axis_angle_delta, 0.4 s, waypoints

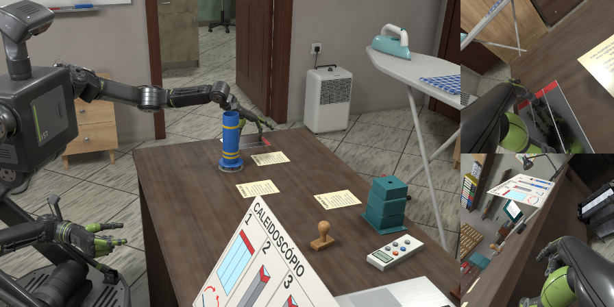R 388 -175 -22, 84 54 -5, 54 -84 0, 43, tips 15 7 125, 15 86 126, 6 43 74, -10 40 66, -21 39 60. L 605 477 15, 1 2 -100, -81 -59 -2, 96, tips 15 -3 125, 21 -93 126, 5 -153 102, -18 -145 98, -39 -123 85. Base. Camera 991 -1218 796, -23 87 -44, 97 26 0

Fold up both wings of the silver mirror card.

right position: 0.0 0.0 0.0; rotation: -0.43 0.78 -0.45 0.1; gripper: 4.3; thumb: 0.0 0.0 0.0; index: 0.0 0.0 0.0; middle: 0.0 0.0 -0.1; little: 0.0 0.0 0.0
left position: -6.0 -3.9 -0.5; rotation: -0.30 0.88 -0.37 0.3; gripper: 9.6; thumb: 0.0 0.1 0.0; index: 0.0 0.0 0.0; middle: 0.0 0.1 0.1; ring: 0.0 0.0 0.1; little: 0.0 0.0 0.0
base: 0.0 0.0 0.0
